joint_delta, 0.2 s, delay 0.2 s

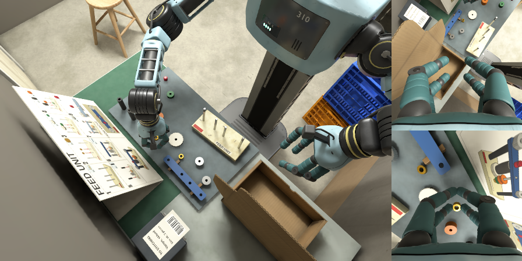R joints 58 20 -59 75 -122 90 -104, 558 -87 58, 8 12 -99, 85 -53 0, 0, tips 19 -6 131, 19 7 131, -19 15 131, -19 -16 131. L joints 47 75 -15 127 -75 95 -96, 396 246 312, 26 -37 -89, -82 -58 0, 27, tips 19 22 131, 19 -22 131, -19 -22 131, -19 22 131. Torso joints 740. Base. Camera 673 217 847, -28 -28 -92, -73 69 1

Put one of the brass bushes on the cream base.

R489491488705506597687500t500503499i500495498m500495498r500506498 L500499499500499500500499t500500500i500500500m500500500r500500500 B500500500
